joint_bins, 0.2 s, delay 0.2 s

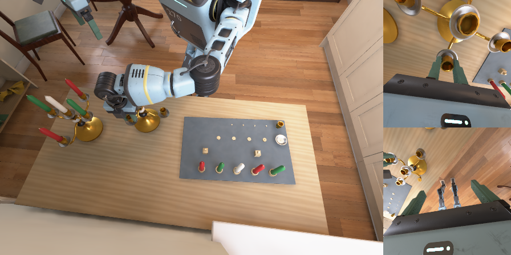R joints 125 21 -71 85 -79 114 -111, 489 -92 405, 0 0 -100, 0 -100 0, 110. L joints 113 26 -93 73 91 -88 -94, 599 171 181, 1 1 -100, -63 77 0, 28. Torso joints 443. Base. Camera 659 614 837, -29 -31 -91, -69 72 -3

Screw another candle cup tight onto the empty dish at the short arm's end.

127 128 128 128 128 128 128 255 129 129 125 130 129 130 46 42 129 128 128 128
